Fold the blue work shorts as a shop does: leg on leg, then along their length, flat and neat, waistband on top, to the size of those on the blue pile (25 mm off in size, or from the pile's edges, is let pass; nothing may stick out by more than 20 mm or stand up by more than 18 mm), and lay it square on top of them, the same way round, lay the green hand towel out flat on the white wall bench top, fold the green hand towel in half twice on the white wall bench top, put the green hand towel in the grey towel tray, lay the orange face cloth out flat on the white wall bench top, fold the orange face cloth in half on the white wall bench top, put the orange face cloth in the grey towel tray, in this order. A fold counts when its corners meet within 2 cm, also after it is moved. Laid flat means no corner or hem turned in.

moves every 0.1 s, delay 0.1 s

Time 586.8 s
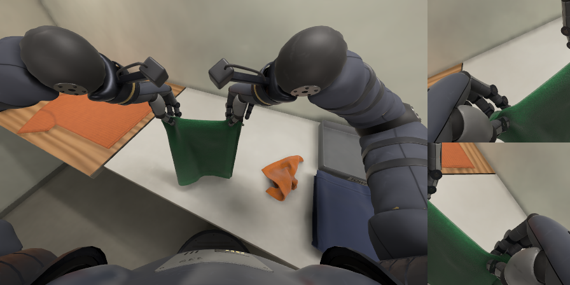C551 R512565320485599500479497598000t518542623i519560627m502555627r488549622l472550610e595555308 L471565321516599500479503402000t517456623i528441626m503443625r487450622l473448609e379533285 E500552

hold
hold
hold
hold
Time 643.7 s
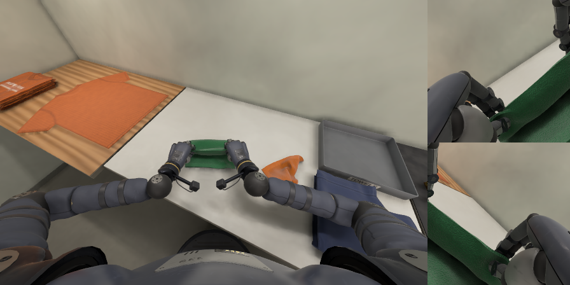C551 R514625340483579558479439576002t515543622i516561626m503558626r487551622l472553609e606607270 L476626339517580558480561423001t518458623i521440627m503444626r487452622l473450609e384595272 E500552

R501489512501501500500e498495509 L500488515501500500500
R501489513 L500488515
R501490513 L499489515
R500490514 L499490515
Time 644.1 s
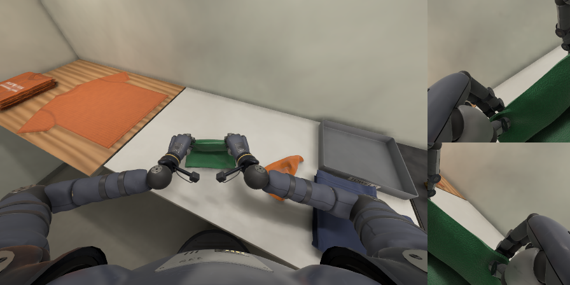C551 R514621345483579559479438576002t515543622i516561626m503558626r487551622l472553609e605605274 L476621345517579559480562424001t518458623i521440627m503444626r487452622l473450609e385592276 E500552

R500491514501500500500 L500490516501500500500e501492510
R501490515 L500489516
R501490516 L500490516
R501491516 L500490516
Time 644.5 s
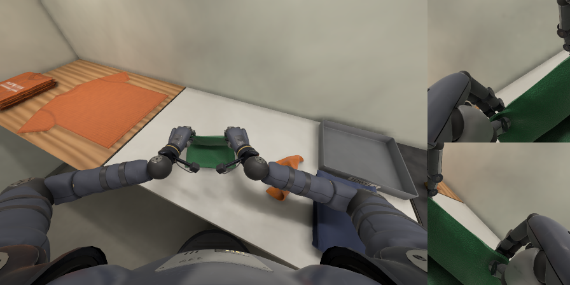C551 R514617351483578560479438575002t515543622i516561626m503558626r487551622l472553609e604603278 L476617352517578560480562424001t518458623i521440627m503444626r487452622l473450609e385590279 E500552

R501493516 L499491517
R500493517 L499493517
R500494518498500499500 L499493518498500500500
R501494518497500500500 L500493518497500500500
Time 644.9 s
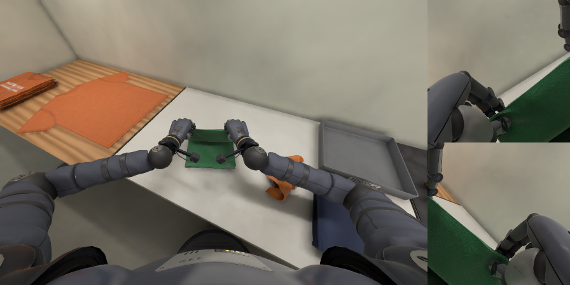C551 R514614358483579559479438576002t515543622i516561626m503558626r487551622l472553609e603601282 L476614359517579559479562424001t518458623i521440627m503444626r487452622l473450609e387588283 E500552

R501495519497500500500e497490513 L500494519497500500500
R501496519496500500500e497489514 L500496519496500500500
R501498519496500500500e496491512 L499498519496500500500
R501502518496501500500e495494510 L499501518496500500500
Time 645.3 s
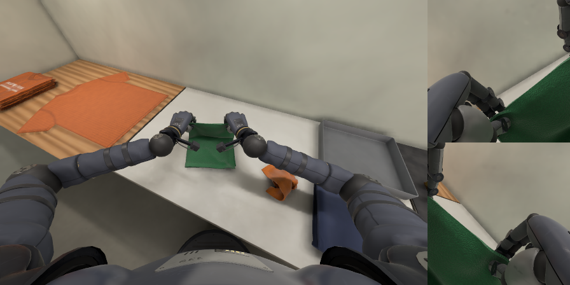C551 R514612366483582555479442579002t515542622i516561626m503558626r487551622l472553609e601597287 L476612366517582555479558421001t518458623i521440627m503445626r487452622l473450609e388585287 E500552

R501505517496501500500 L500504518496500500500
R500507515496500500500t504530484 L499506516497500500500
R501505506498500500500 L499504506
R501502496501500500500 L500500495501500500500e498499499
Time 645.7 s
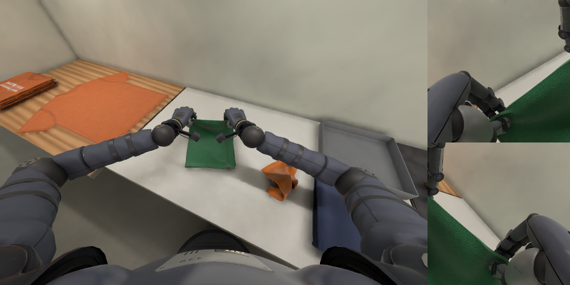C551 R514615372483585551479447582002t515542622i516561626m503558626r487551622l472553609e599596289 L475614373517584551479554418001t518458623i521440627m503445626r487452622l473450609e390584289 E500552

R501499488503500500500 L500497487503500500500e495500495
R501498484504500500500m501489495 L499497483504500500500
R501500483504501500500 L499499482504500500500
R500502482505501500500 L500501482504500500500
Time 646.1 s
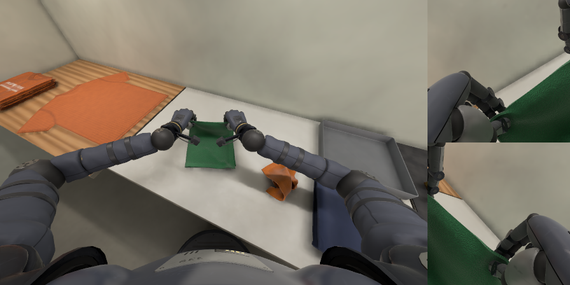C551 R514615367483582554479443579002t515543622i516561626m503558626r487551622l472553609e601599286 L475614367517582555479557421001t518458623i521440627m503445626r487452622l473450609e388585286 E500552

R500504482505500500500i503476491 L500503482505499500500
R501505482505500499500 L499505482505499500500
R501507484 L499507483503500500500i499527488
R501508485501500500500i504476490l500499500e504504491 L499507484
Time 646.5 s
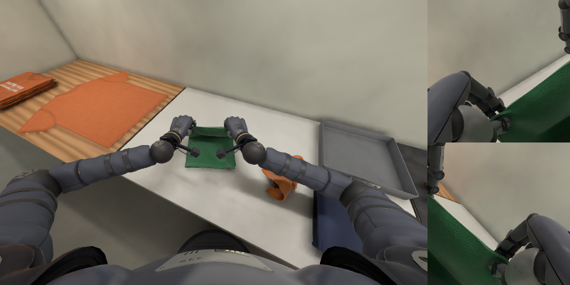C551 R514616359483578560479438575002t515543622i516561626m503558626r487551622l472553609e602603280 L476615360517578560480562425001t518458623i521440627m503445626r487452622l473450609e387589281 E500552

R501508486m501488494r500499500e504502492 L499508485
R501509486e503504492 L500509485
R501509486e502505491 L499509485
R501509485499500500500e502504491 L499510484
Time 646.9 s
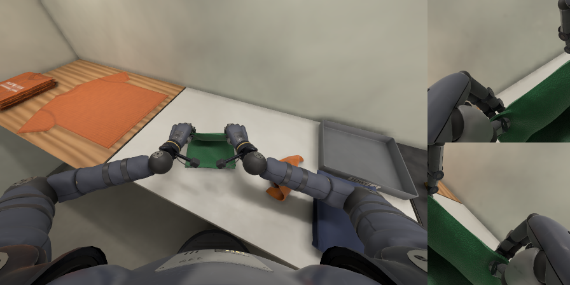C551 R514620353483578560479437575002t515543622i516561626m503558626r487551622l472553609e604604276 L476618353517578560479563425001t517458623i520440627m503445626r487452622l473450609e385592278 E500552

R501509486 L499510485499500500500
R501510487498501500500 L499510485498500500500e498502495
R501510488 L500510486e498501496
R501510489 L499511486499500501500
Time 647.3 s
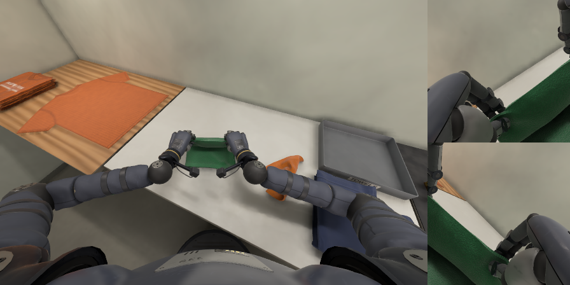C551 R514623347483579559479439576002t515542623i516561626m503558626r487550622l472553609e604606273 L476622346517579559479562424001t517458623i520440627m503445626r487452622l473450609e385593275 E500552

R501511489499500499500 L499512486498500501500
R500510490498500499500 L499512488
R501506495 L500508493
R501503499
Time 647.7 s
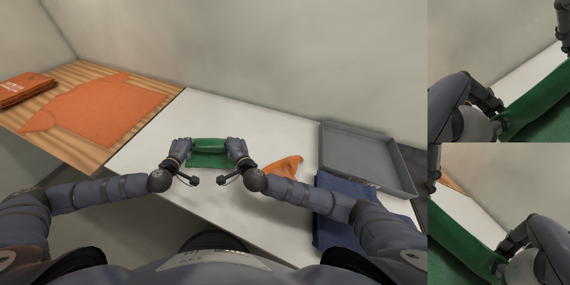C551 R514628342483580558478440577002t515542623i516560626m503558626r487550622l472553609e605608270 L476627341517580558479561423001t517458623i520440627m503445626r487452622l473450609e384595273 E500552

hold
L499500500
L499500499
R501501499 L499502497
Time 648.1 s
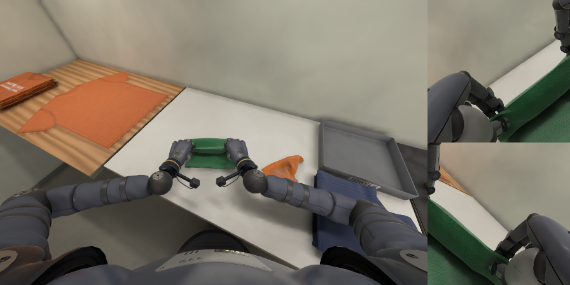C551 R514628342483580558478440577002t515542623i516560626m503558626r487550622l472553609e605608270 L476628341517580558479561423001t517458623i520440627m503445626r487452622l473450609e384595272 E500552

R501502497 L499504495
R501503496 L499505494
R501503496 L499505494
R501503496 L499505494
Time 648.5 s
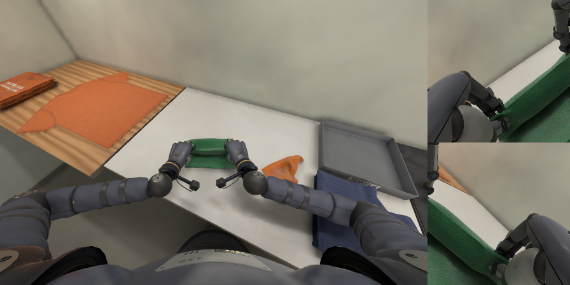C551 R514629341483580558478440577002t515542623i516560626m503558626r487550622l472553609e605608268 L476629339517580558479561423001t517458623i520440627m503445626r487452622l473450609e384596271 E500552

R501503496 L499505494
R501504496 L499506493
R501504496 L499506493
R501503495 L499505493
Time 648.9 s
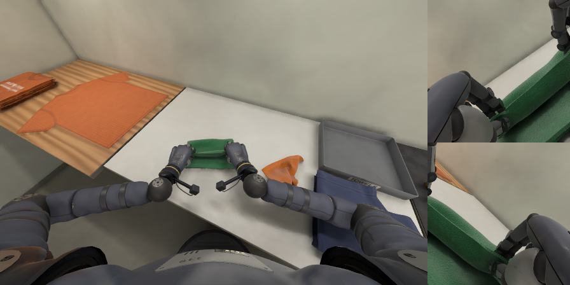C551 R514631339483580558479440577002t515542623i516560626m503558626r487550622l472553609e605609267 L476631336517580558479561423001t517458623i520440627m503445626r487452622l473450609e384597269 E500552

R501502495 L499504494
L499503496
R501501500
hold
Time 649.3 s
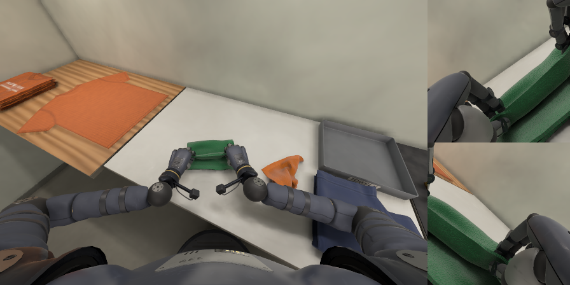C551 R514631337483580558479440577002t515542623i516560626m503558626r487550622l472553609e605610266 L476632334517580558479561423001t517458623i520440627m503445626r487452622l473450609e384598268 E500552

hold
R501501501t504528486i504478491m501489495r500501500l500501500 L499501501t502472486i500525490m501511495
R501501502t502514494i504485495m501495497r500505500l500504500 L500501502t500485494i500516494m501505497r500496500l499495501
R500501503t499497500i503497498m501501499r500508500l501506500 L500500503t498503500i502504498m501497499r500492500l499490501
R499500503t497492502i499499499m501502500r500508500l500507500 L500500503t498507501i504502498r500494499
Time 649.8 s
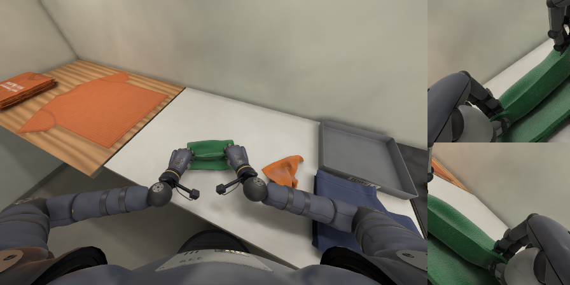C551 R514631338483580558479440577003t518542623i522560627m503558626r487553622l472555609e605610266 L476632334517580558479560423001t517458623i518440627m504444626r487450622l472448609e384598268 E500552

R499499503t496486501i500504498m501507499r500510500l500509500 L501499503t496514501i502496498m500492499r500491499l500490500
R499498503t496489501i500502499m500504499r500505500 L501498503t496509501i501498498m500496499r500493500l501495499
R499497502t497487500i500507500m500507500r500507500l500508500 L501498502t497513500i501492499m500492500r500489500l501493499
R499498500t500496500i500504500m500503500 L501498500t500504500i500496500m500496500l500494500
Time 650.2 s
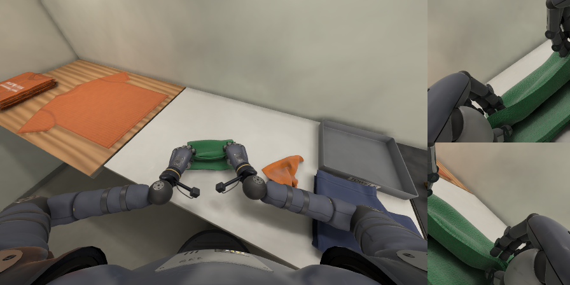C551 R514631339484580558479440577020t514529624i521563625m504563625r487563622l472564609e605609267 L476632335516580558479560423017t514470624i521438625m504437625r487440621l472437609e384598269 E500552

R499498496i500504500m500503500r500505500l500505500e502498501 L501498496t501503500i500495501m500496501r500494500l500494500
R500499492i500501500 L500499493t501499500
R500499489 L500500489
R500500487 L500500486e498500497
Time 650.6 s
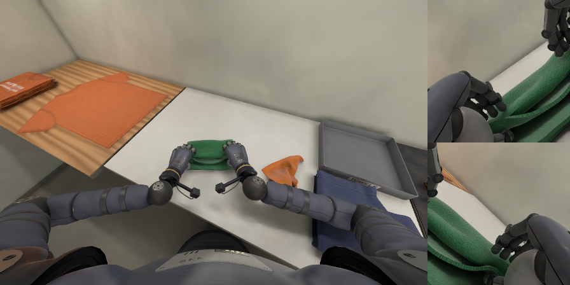C551 R514630337483580558479440577026t515526624i521567625m504567625r487568622l472570609e605609266 L476632333516580558479560423026t515474624i521432625m504433625r487433621l472431609e384598268 E500552

R500500485 L500499485
R500500484 L500499485
R500498484 L501498484
R500497484 L500498483
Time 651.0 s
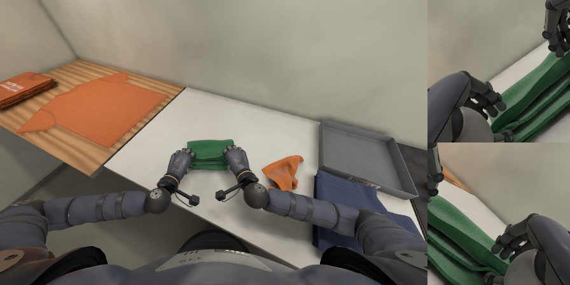C551 R514630330483580558479440577026t515526624i521567625m504567625r487568622l472570609e606610263 L476631327517580558479560423026t515474624i521432625m504433626r487433621l472430609e383598265 E500552

R500495485 L500496485
R500494486e502499497 L500494486
R500490489 L500489489
R500487493 L500487492
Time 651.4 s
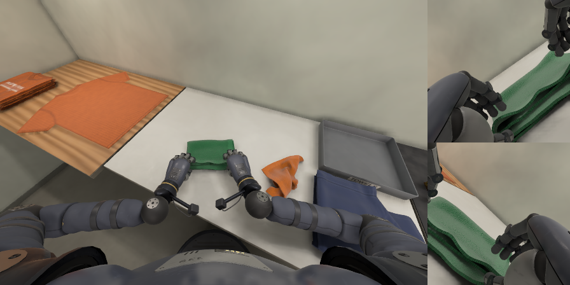C551 R514628324483580558479440577026t515526624i521567625m504567625r487568622l472570609e607610261 L476629320517580558479560423026t515474624i521432625m504433626r487433621l472430609e382598263 E500552

R500491496 L500491496
hold
hold
hold
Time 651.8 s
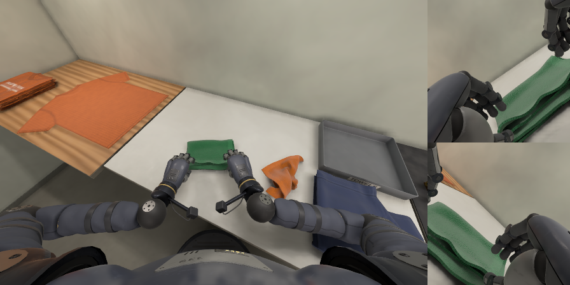C551 R514625322484580558479440577026t515526624i521567625m504567625r487568622l472570609e607610261 L476626319517580558479560423026t515474624i521432625m504433626r487433621l472430609e382598263 E500552

hold
R503496504498494498500t500497500i500503500m500503500r500503500l500503500 L498497504497506502500t500503500i500497500m500497500r500497500l500497500
R506493509496488496500t500496500i500505500m500505500r500504500l500505500 L496493509495512504500t500504500i500496500m500496500r500495500l500496500
R508492511495485494500t500495500i500506500m500506500r500505500l500506500 L495491512495514505500t500506500i500495500m500494500r500494500l500494500
R508493511495485494500 L495492512495515506500t500504500m500497500l500496500e484466508
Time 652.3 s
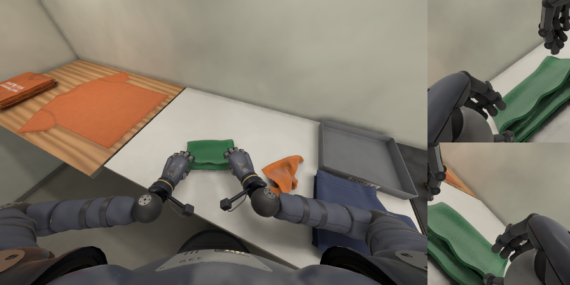C551 R515623325481583552468444576032t515523624i521571625m504570625r487571622l472573609e614602265 L475624321519583552468556423032t515476624i521429625m504430626r487429621l472427609e377589265 E500552

R508493512495485495500t500495500i500505500m500505500r500505500l500505500 L495493512495515506500t500506500i500495500m500495500r500495500l500495500e486466508
R509494512494485495500l500503500 L494494512495515506500t500503500i500497500r500497500
R509496512494485494500t500494500i500505500m500506500r500506500l500505500 L494496513495515505500t500506500i500494500m500494500r500494500l500494500
R509498513495486494500i500504500l500504500 L494497513495514505500r500496500
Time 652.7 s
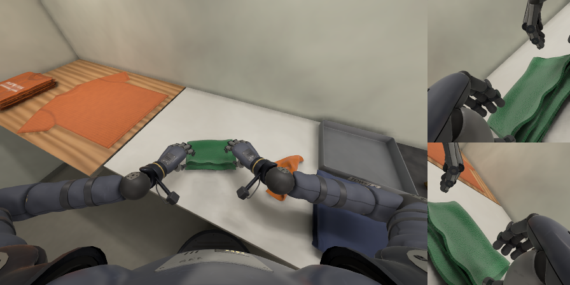C551 R519621329478588541446454571043t515518624i521576625m504576625r487576622l472578609e621587271 L473622326522588541446546429042t515482624i521425625m504424626r487424621l472422609e372576268 E500552

R508498512495486495500 L495498512495514505500
R508499511494485495500 L496499511494515506500
R507500510494485494500 L496500511494515506500
R507500510495486494500 L496500511495515505500
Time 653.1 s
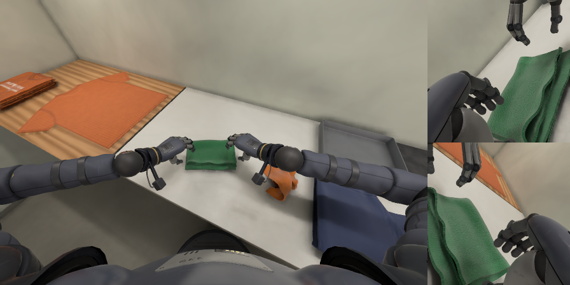C551 R522620334478593529428464560050t514515624i521579625m504580625r487580622l472582609e624574276 L471621331522593529429536440049t514485624i521421625m504421626r487420621l472418609e371564273 E500552

R507500511495486495500e498465518 L497500511495515505500
R507499511495486495500e496466518 L497499511495514505500
R506499509496488496500e496473514 L497499509495511505500
R505500506496491497500 L496499508497508504500
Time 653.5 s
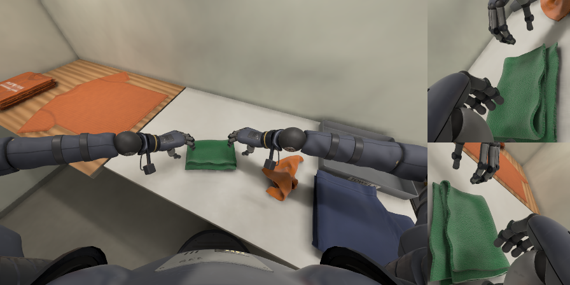C551 R525620338481596518415474546050t514515624i521579625m504580625r487580622l472582609e623561283 L470621335520596518415526454049t514485624i521421625m504421626r487420621l472418609e376547283 E500552

R504500506497493497500 L495500507498507504500e512474513
R503500506497493497500 L496500506497507503500e507488508
R505500508496490496500 L497500508496510504500e504508506
R507501511496487495500 L497500511496513505500
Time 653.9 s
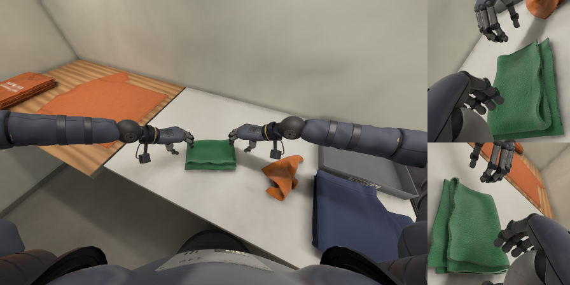C551 R527621341483598512409480537050t514515624i521579625m504580625r487580622l472582609e621558286 L468621338517598512409520463049t514486624i521421625m504421626r487420621l472418609e379542287 E500552

R507501512495485494500 L496501513495515505500
R507501512495486495500 L496501513495514505500
R505501508497491497500e491500510 L497501508497509503500
R502500502499496499500 L499500502499504501500
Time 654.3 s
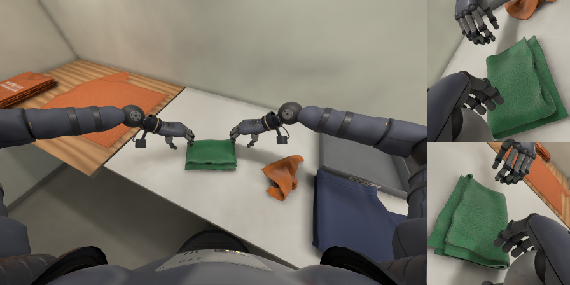C551 R530621345489599502402489519050t514515624i521579625m504580625r487580622l472582609e617559291 L466621343511599502402511481049t514486624i521421625m504421626r487420621l472418609e382548291 E500552

L500499499
hold
R499500500500501500500i500499500m500499500l500499500 L500500500500499500500i500501500
R497501498499507500500 L502501498499493500500
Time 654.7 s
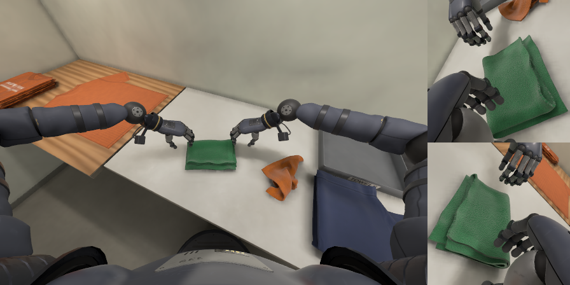C551 R531621346490599502402490517050t514515624i521579625m504580625r487580622l472582609e616559292 L466622343511599502402511483049t514486624i521421625m504421626r487420621l472418609e382548291 E500552

R494502494499513501500t501501500i500500501m500501500r500499500 L504501494499487499500t501499500m500501500r500501500l500501500
R493501492499516502500i500499500m500499500 L504501491499484498500
R493501491499517502500m500500501l500499500 L504501491498483498500
R492501493498516502500t500505500i500497499m500499500 L504501493498484498500t500499500i500501500r500501500l500501500e502481500
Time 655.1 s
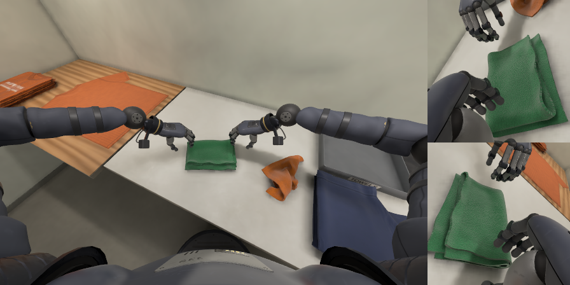C551 R528622344488599502407488535049t515515624i521578626m504579625r487579622l472581609e618556290 L467622341512599502407512464048t515485624i521422625m504422626r487421621l472419609e381543290 E500552

R493502494498515502500t500501500i500499500r500499500 L504502494499485498500m500501500e505481502
R494502494499514502500t500503500i500498500m500499500l500499500e501494500 L504502493498486498500t500497500i500502500m500502500r500501500l500501500e503487501
R495501494499513502500t500498500i500500501m500499500 L504501492498487498500t500499500i500501500m500501500
R494500494498513502500t500499500m500498500r500499500 L504501494499487498500r500501500l500501500
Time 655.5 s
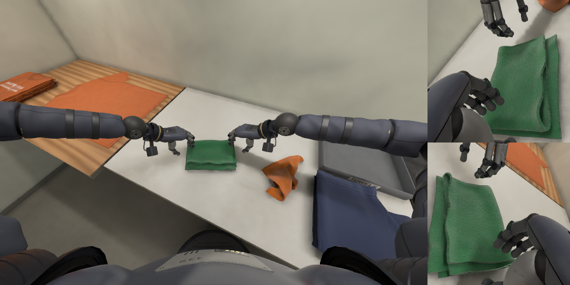C551 R525623340486599503417487555045t515518624i521576625m504578625r487578622l472580609e619554289 L469623338514599502418513445045t515483624i521423625m504423626r487422622l472420609e382538289 E500552

R494502494498515502500 L503502495499485498500
R494502495499516502500l500499500 L502502495498483498500m500501500r500501500l500501500
R494503494499517502500i500499499 L503502494498483498500t500499500i500501500
R493503493498517502500 L504502493499483498500
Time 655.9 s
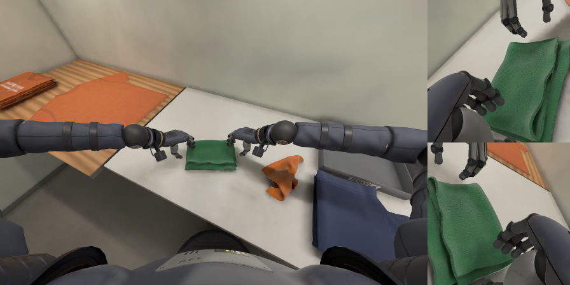C551 R523623338484599504432486572045t515517624i521577626m504577625r487577622l472579609e619561288 L471624335516599504432514428045t515483624i521423625m504423626r487423622l472421609e378551285 E500552

R492503492498517502500 L505503492499483498500
R491503492499517502500 L505504492498483498500
R490503491499517502500e490514507 L505504492498483498500
R491504492498517502500e489514508 L505504492499483498500
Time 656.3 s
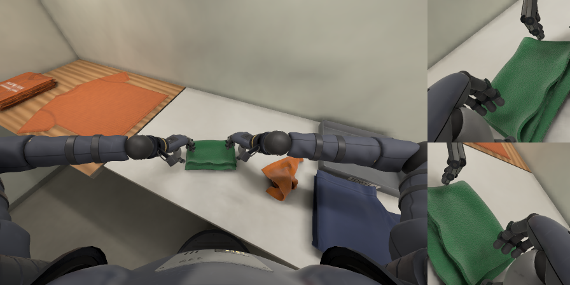C551 R519625335482598506453486587044t515517624i521576625m504577625r487577622l472579609e616568290 L472625332518598506453514413043t515483624i521424625m504424626r487423622l472421609e378560285 E500552

R493504493498517502500 L505504493499484498500
R495505495498516502500 L504505494498484498500
R497511497499511502500 L502511497499488499500e509512507
R499518499500506501500 L501518498499494499500e506510504
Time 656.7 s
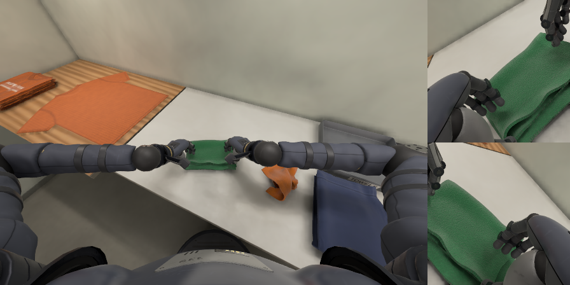C551 R516627332481598508475487596044t515517624i521576625m504577625r487577622l472579609e612575292 L474627329520598508476513404043t515483624i521424625m504424626r487423622l472421609e381566287 E500552

R500515499500503500500 L500514499
L500505500500499500500
hold
hold
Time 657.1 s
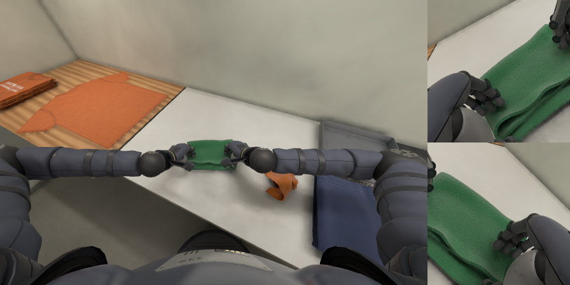C551 R516631332480598509479487597044t515517624i521576625m504577625r487577622l472579609e611577291 L474632329520598509480513403043t515483624i521424625m504424626r487423622l472421609e382568288 E500552

R500503500501500500500 L500503500
R500506500502500500500 L500506500499500500500
R500506500 L500506500
R500504500501500500500 L500503500
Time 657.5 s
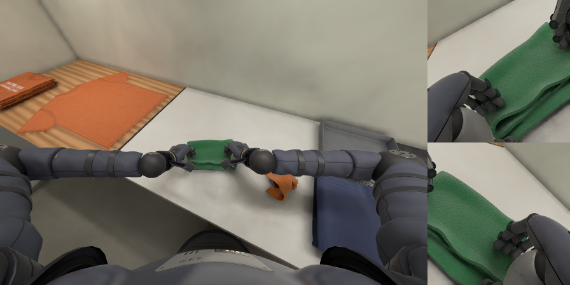C551 R516633332481598510479486597044t515517624i521576625m504577625r487577622l472579609e611579291 L474633329520598508480512403043t515483624i521424625m504424626r487423622l472421609e382569288 E500552

Lm500499500
R500501500t500503500i500498500m500497500r500497500l500498500 L500501500t500498500i500502500m500502500r500503500l500503500
R500500501501500501500t501512499i500495500r500494500l500494500 L500501501t500491499i500505499m500503499r500507500l500507500
R500500502t502524495i500488498m500494499 L500501502501500500500t501480496i499510498m500506498
